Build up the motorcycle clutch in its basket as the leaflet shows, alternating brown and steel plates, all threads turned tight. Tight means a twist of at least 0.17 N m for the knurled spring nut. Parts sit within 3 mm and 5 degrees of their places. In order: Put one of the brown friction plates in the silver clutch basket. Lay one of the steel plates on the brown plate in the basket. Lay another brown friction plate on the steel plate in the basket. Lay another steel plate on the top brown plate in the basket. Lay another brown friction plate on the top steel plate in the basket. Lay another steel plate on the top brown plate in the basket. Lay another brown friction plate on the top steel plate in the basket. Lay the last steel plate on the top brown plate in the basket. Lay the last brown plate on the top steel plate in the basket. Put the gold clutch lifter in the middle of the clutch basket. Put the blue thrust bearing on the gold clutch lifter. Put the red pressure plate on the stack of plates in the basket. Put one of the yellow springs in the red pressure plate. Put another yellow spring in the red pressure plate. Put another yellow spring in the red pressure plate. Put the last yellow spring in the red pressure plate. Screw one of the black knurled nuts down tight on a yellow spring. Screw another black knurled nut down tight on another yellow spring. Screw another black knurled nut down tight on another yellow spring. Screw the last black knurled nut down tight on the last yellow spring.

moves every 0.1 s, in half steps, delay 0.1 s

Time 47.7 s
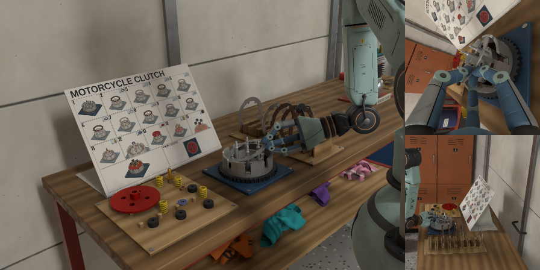C521 R539602486404527509527596498000t500492647i505504646m494504645e594498484

hold
R500500500
Rt500512494i487491491m512492492
Rt500504498i495497497m504497497
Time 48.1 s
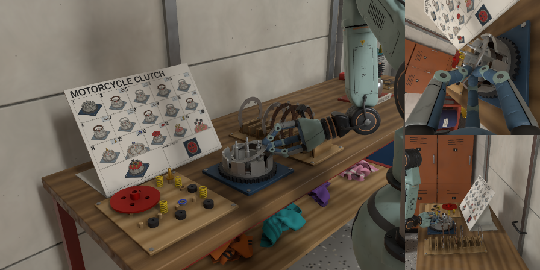C521 R540603486404528509527596498000t500492647i505504646m494504645e594498484

R504498500t500499500i501501500m499501500
Rt500497500i503502500m497502500
R506498499499500498500t500495500i504502500m496502500
R510496498499500492500t500488499i510505500m491504500
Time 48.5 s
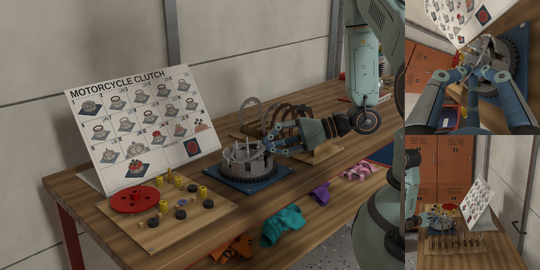C521 R540602486404528509528596498004t500489647i507506646m492506646e595498484

R514496496498500486500t500490500i510504501m491504501
R517498495499500477500
R518500497497500468500t500499500
R513502499496498465500
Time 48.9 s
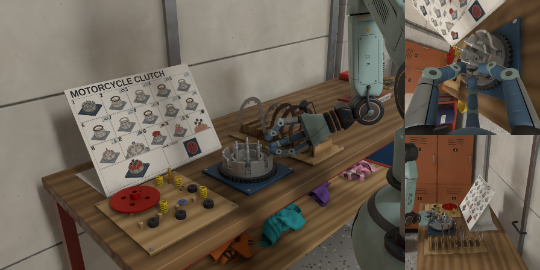C521 R543602485408538509538593497023t500479647i516510647m484510646e595491480

R504506500496498465500i501500500m499500500
R498508501497500467500
R496508500497500468500
R497506499498500481500
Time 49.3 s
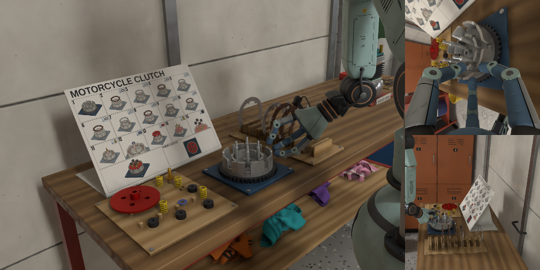C521 R545604485420560507560580494025t500479647i518510647m482510646e591479470

R500502500
hold
hold
R502476504502498499500
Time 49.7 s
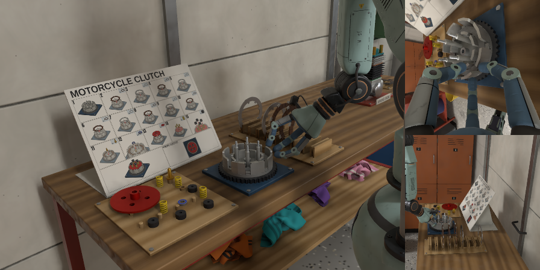C521 R545605485426567507566575494025t500479647i518510647m482510646e588477467

R502450510508490499500
R495434528520474502500
R488428549533458505500
R486428558538450508500
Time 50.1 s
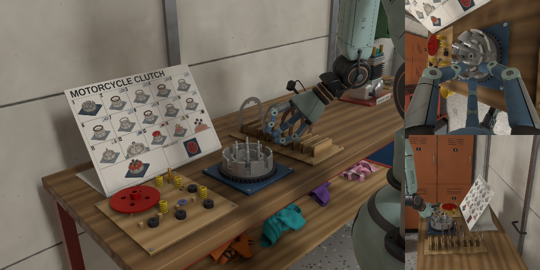C521 R544594489425566504566575511025t500479647i518510647m482510646e589470460

R486434558540448507500
R490440557541446504500
R495446554540446502500
R501452554540446502500
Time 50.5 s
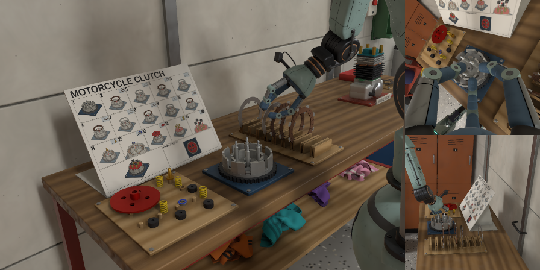C521 R542579501423563492549566557025t500479647i518510647m482510646e590468456

R508460553539446500500
R511470552537446499500
R516480552537446499500
R523488553538446497500
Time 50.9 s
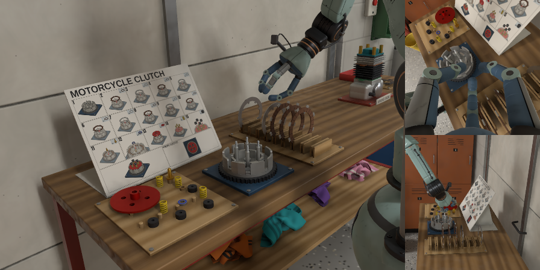C521 R544571513429568480518544588025t500479647i518510647m482510646e590470459

R529496553536446493500
R535504555535446489500
R539512560535444489500
R544518562534446488500
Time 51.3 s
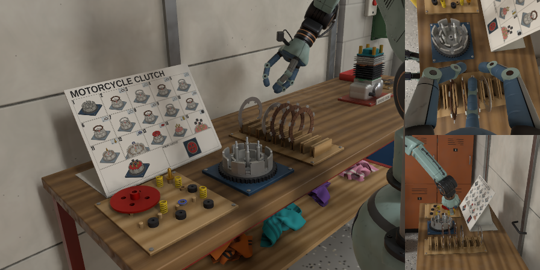C521 R551571525443578473480519596025t500479647i518510647m482510646e590476466

R552524565534446483500
R556530563531448480500
R551534558527454482500
R534542540519470488500
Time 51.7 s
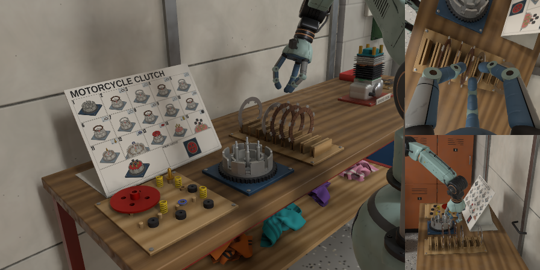C521 R563577538464590474444502583025t500479647i518510647m482510646e590484474

R513542516508488494500
R503528503503496497500
R500510500
hold
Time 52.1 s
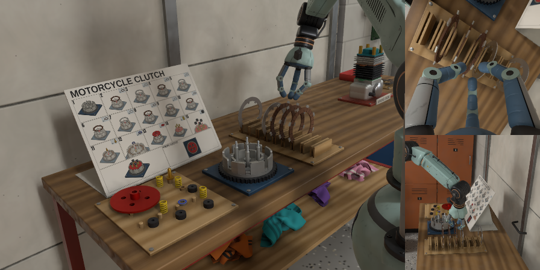C521 R566584542471593476436499576025t500479647i518510647m482510646e590489478

hold
R493514499t500505500i495497500m504498500
R487528495
R488530492498500501500t500505500i495497500m504498500
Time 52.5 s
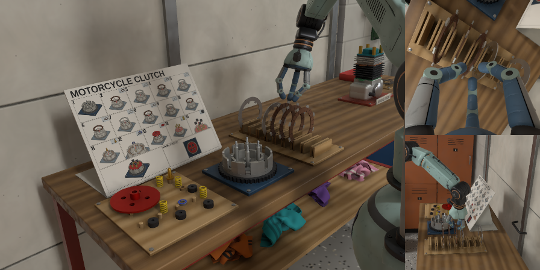C521 R566586542471593476436500577024t500480647i517510647m483510646e589490478

R494522492t500505500i495497500m504498500
R498512494t500505500i495497500m504498500
Rt500505500i495497500m504498500
Rt500505500i495497499m504497500
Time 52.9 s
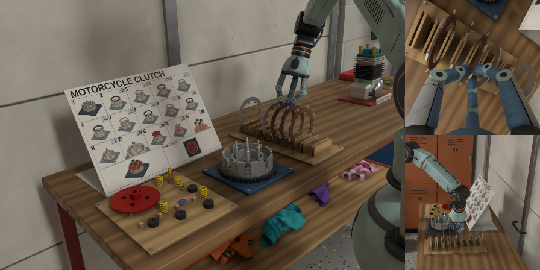C521 R564591540471592475436500576009t500488647i510506647m488507647e588491479

Rt500501500i499499499m504497500
Rm504497500
Rm505497499
Rm505497499
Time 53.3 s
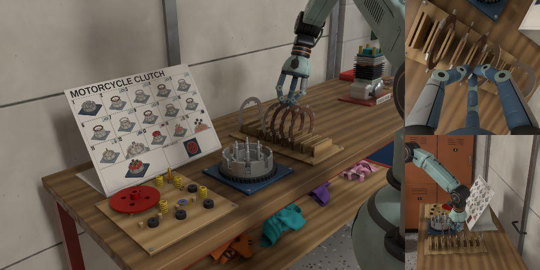C521 R564591540471592475436500577005t500488647i509506647m491505647e588491479

Rt500508496i493495496m507496495
Rt500513493i486492491m513492490
Rt500517490i481489487m517489486
Rt500516492m516489488
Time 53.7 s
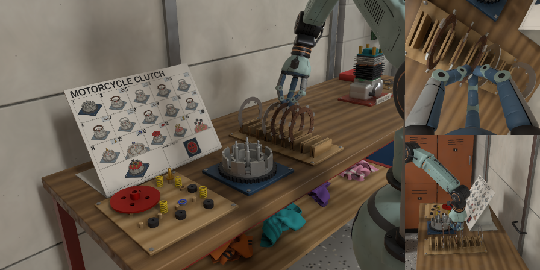C521 R564591540471592475436500577000t500490646i507504645m495504645e588491479

Rt500515492
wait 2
R500472500
R497442499
R483422486
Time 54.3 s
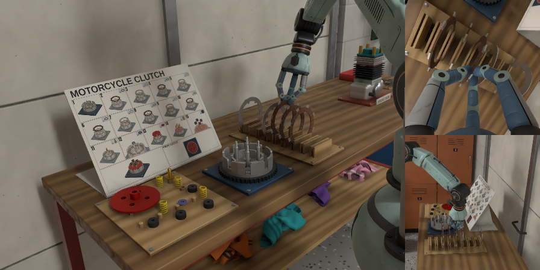C521 R564586541471592476436500577000t500490646i506504645m495504645e588490478

R466414471500502500500
R447414453498502501500
R436422438494504502500
R439444424482514508500
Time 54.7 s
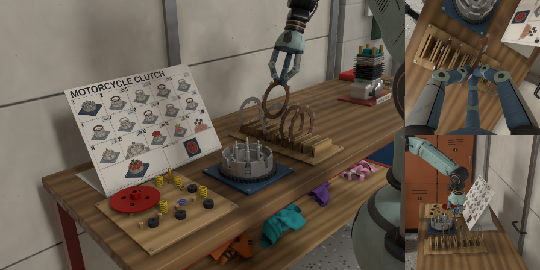C521 R555568533470592476437500577000t500490646i506504645m495504645e586480469

R450468415465528515500
R466492417453538518500
R476504423447544518500
R479506426445546519500
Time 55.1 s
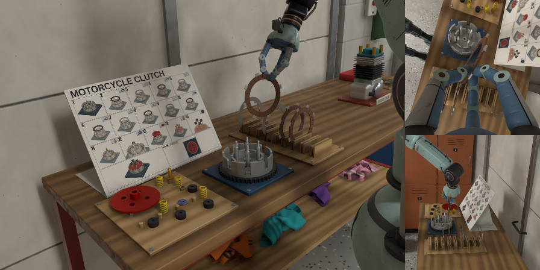C521 R545562514454580461455517588000t500490646i506504645m495504645e585473461

R481506430444548517500
R482508438445550515500
R483510446447548514500
R488516453447550514500
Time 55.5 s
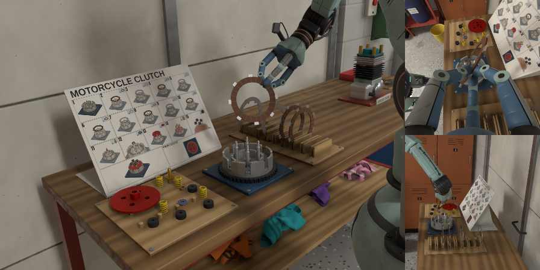C521 R540562501433559455480545587000t500490646i506504645m495504645e588472461

R491522458446550512500
R493530464447550510500
R495538467447550508500
R500546474447550508500
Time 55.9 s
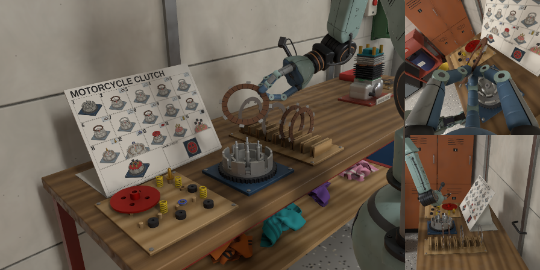C521 R537567491411533468507579561000t500490646i506504645m495504645e591473463

R506552478449548507500
R511560480450550504500
R514564483451548504500
R513556486460540502500
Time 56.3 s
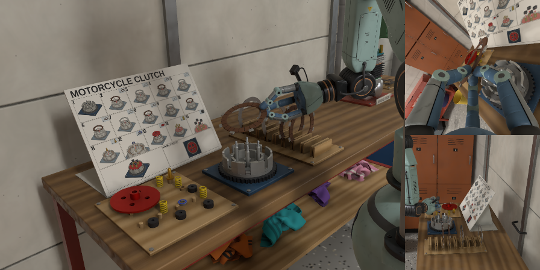C521 R538578487403521490518595526000t500490646i506504645m495504645e594480470

R511542491470530502500
R505522496485516500500
R501508497
hold
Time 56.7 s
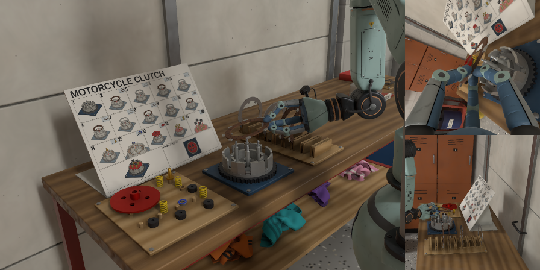C521 R541587486402520509520598499000t500490646i506504645m495504645e596487477

R500500500500500500500
R498502501
R497522499500502500500
R496544500499506498500
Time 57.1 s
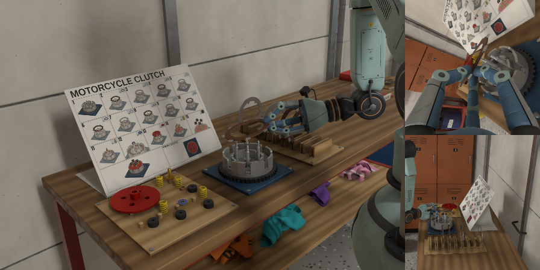C521 R540588486402520509520598499000t500490646i506504645m495504645e596488477

R496556502
R498556501500502500500
R502546499
R502532499
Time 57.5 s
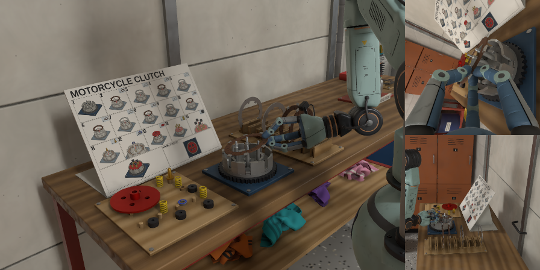C521 R540598486403520511520598498000t500490646i506504645m495504645e595498484

R503516501
hold
R500500500
hold
Ri484490489m515490489
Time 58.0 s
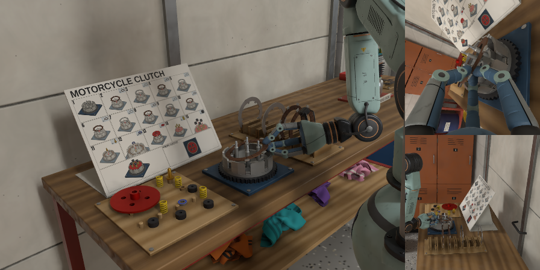C521 R540603486403521511520598498000t500490646i506504645m495504645e595503487

R502500499t500509495i490494493m509493493
R504500500t500497499i502501499m497501499
R504498500t500490500i511506501m488506501
R506498499t500489500i512506501m488506501
R509496496499500492500t500490501i510505502m490505502
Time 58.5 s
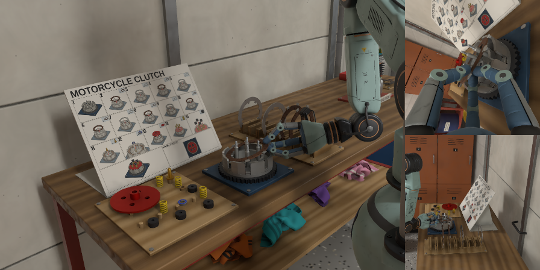C521 R541603486403521511521598498006t500487646i508506645m492506645e596503487

R512494493497500484500t500496500
R516496491497500477500
R517500495496500471500t500501500
R513508499497500467500
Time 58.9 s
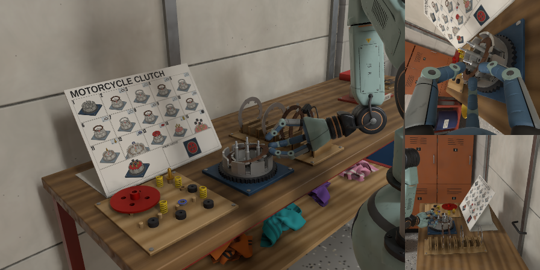C521 R543602484406531511531595496026t500478646i518510646m483510647e597496483

R506514499497500468500
R500516500496500476500
R498514501497500484500
R498508501499500492500
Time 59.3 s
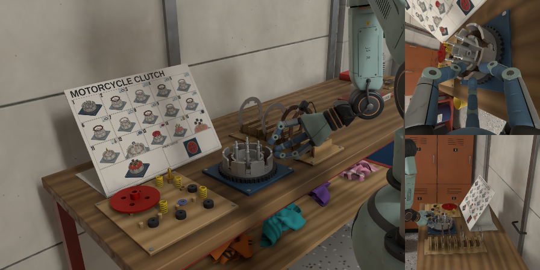C521 R545605484415551510551586493026t500479647i518511647m482510647e594486476

hold
hold
R502474499504494498500
R499448498508484499500
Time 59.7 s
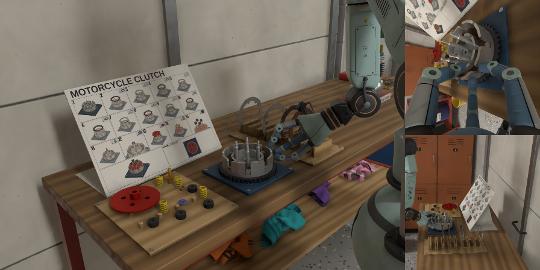C521 R545606484416554510554584493026t500479647i518511647m482510647e593485475

R490438498514466498500
R480440500523448497500
R479444502528436494500
R485450504528434494500
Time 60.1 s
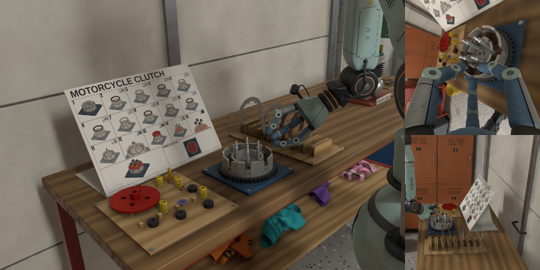C521 R543594484417555496554583516026t500479647i518511647m482510647e592475465

R493458509530436494500
R499462513531438491500
R504470520530438489500
R507478527530438489500
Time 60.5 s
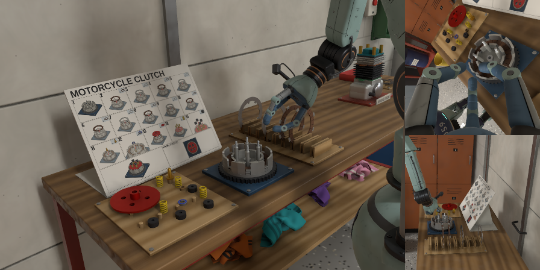C521 R542584485429564471541571558026t500479647i518511647m482510647e588469458

R511484536531440487500
R515488546532440484500
R517492554534442483500
R519494564535442480500
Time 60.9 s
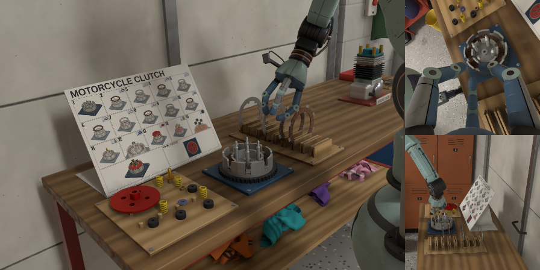C521 R545581492453579460513551585026t500479647i518511647m482510647e584469456

R518496573537444480500
R516496582538446477500
R514492592540446476500
R510488598540446476500
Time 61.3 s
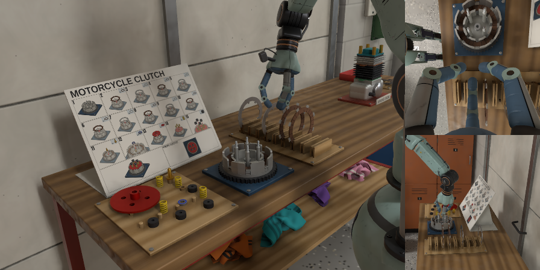C521 R549580508481594470479526594026t500479647i518511647m482510647e580471458

R505484602541450474500
R501482604541454474500
R497502589536462478500
R497528569530470483500
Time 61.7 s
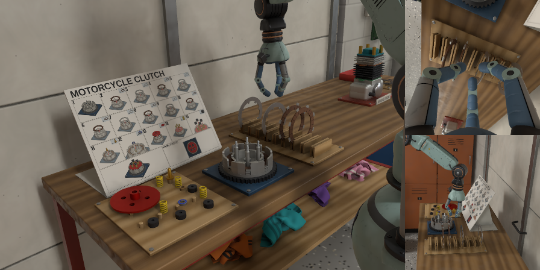C521 R551577531507600497446506584026t500479647i518511647m482510647e574475460

R500546539518484490500
R500552511
R499534498502500499500
R499512498
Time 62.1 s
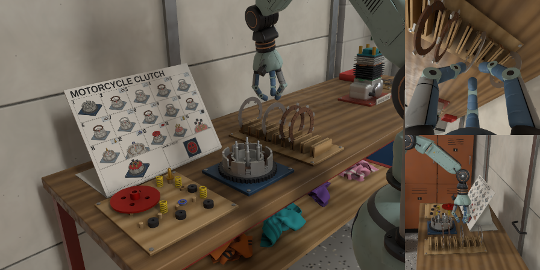C521 R551585541514598512436500576026t500479647i518511647m482510647e571479464

hold
hold
R502500499
hold
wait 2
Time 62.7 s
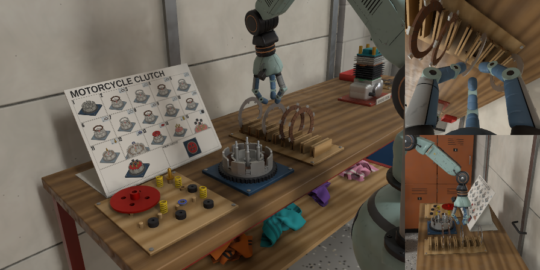C521 R551586541514598512436500576026t500479647i518511647m482510647e571479464

hold
R501512502t500505500i496498500m505497500
R501524502
R501524502t500505500i496497500
R501518502t500505500i496497500m505497500
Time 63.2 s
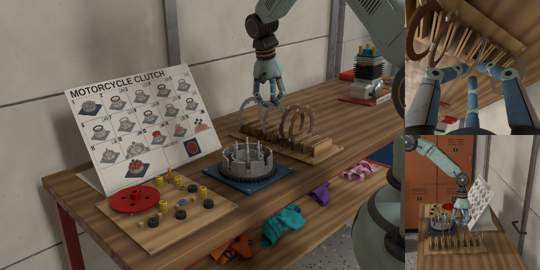C521 R551590541515598512436500577018t500483647i515509647m486508647e570481465

Rt500505500i496497500m505497500
Rt500505500i495498500m505497500
Rt500505500i495498500m505497500
Rt500505500i495497500m505497500
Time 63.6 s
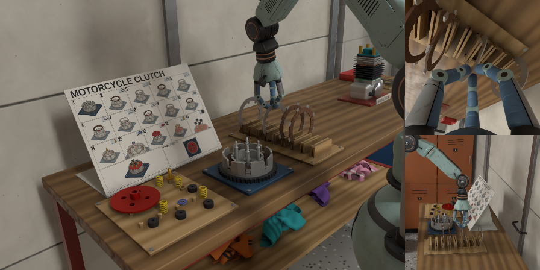C521 R552591542514598512436500577007t500489647i511506647m491506647e570482466

Rt500501500i495497500m501499500
Ri495496500m500499499
R500502500t500505497i495497497m506495496
Rt500512494i490493492m514491491
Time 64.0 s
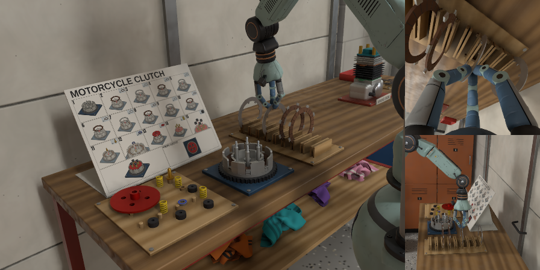C521 R552591542514598512436500576003t500489647i507505648m492505647e570482466

Rt500517491i483490486m520488486
Rt500517491i482489486m520488486
hold
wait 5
R497472499
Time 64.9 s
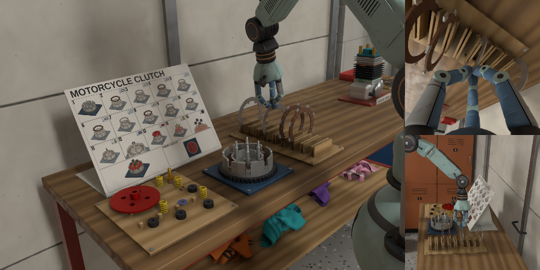C521 R552591542514598512436500576000t500492646i506504646m495504646e570482466

R497442497
R486420487
R468410472
R449408459
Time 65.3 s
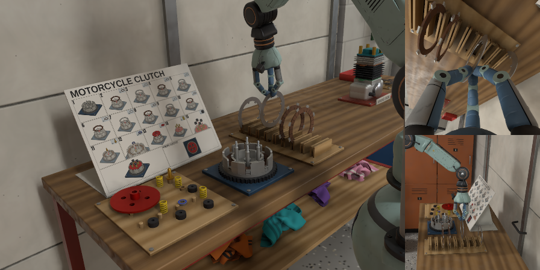C521 R549578540514598513435500576000t500492646i506504646m495504646e571477462

R437412444497500499500
R439426430492506501500
R450444419483512505500
R483488409465524511500
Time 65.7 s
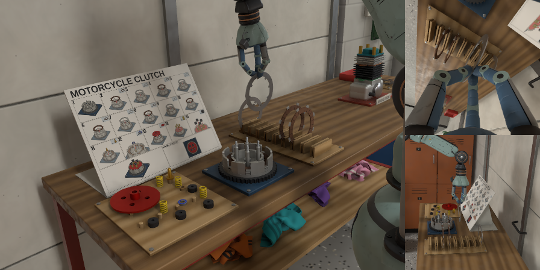C521 R536560526514599509438502578000t500492646i506504646m495504646e570469451

R512528401450536515500
R523542401444542517500
R519538403445544519500
R514530407445548519500
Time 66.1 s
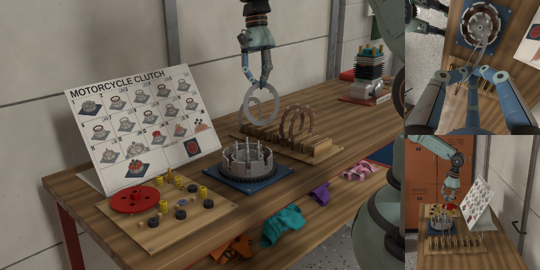C521 R538565504500596472458525587000t500492646i506504646m495504646e572468450

R508522412447550518500
R502516423450552520500
R497512432450554520500
R493512444452556521500
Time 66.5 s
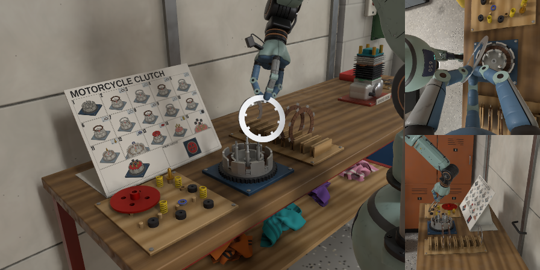C521 R538568485471578444485554583000t500492647i506504646m495504646e577468452

R491512454454558520500
R492512466458558518500
R492514477460560517500
R494520492461560515500
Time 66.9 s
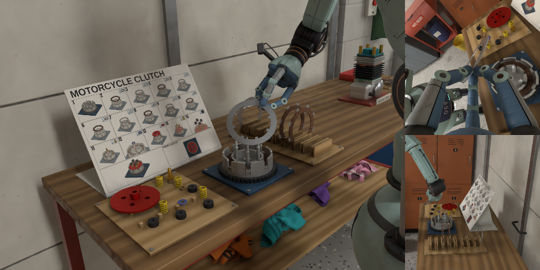C521 R535570476437552443508578562000t500492647i506504646m495504646e583469456

R499526503462562514500
R506532513466562512500
R513538520468564512500
R520544526470564511500
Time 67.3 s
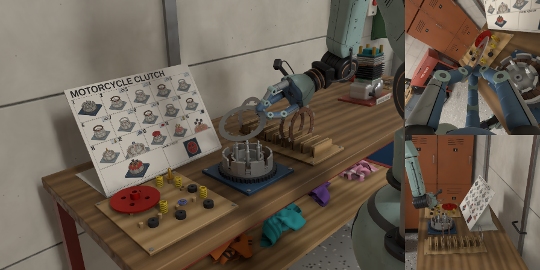C521 R534575478411531468521593531000t500492647i506504646m495504646e588474464

R526548530471562508500
R524544526476552506500
R520534522484540503500
R511518510492522501500
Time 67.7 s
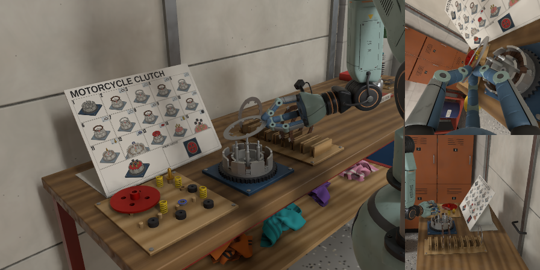C521 R539585484403523503523597502000t500492647i506504646m495504646e594483473

R503504503
hold
hold
R495522498497500499500
